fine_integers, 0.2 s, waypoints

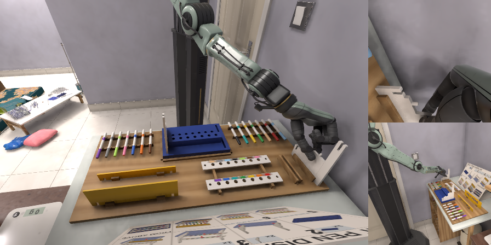R -60 811 93, 25 66 -71, -88 45 12, 0, tips 20 42 149, 23 62 150, 8 51 87, -13 48 77. Base. Camera 453 913 489, -39 -68 -62, -86 51 -1
-5955,81135,9310,-12324,21269,6488,0,1999,4163,14902,2271,6174,15010,817,5148,8675,-1308,4833,7670,0,0,0

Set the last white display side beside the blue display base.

-5962,81109,11156,-12306,21267,6501,0,2019,4945,14681,2332,5794,14847,817,5151,8288,-1308,4832,7335,-3,-1,-1
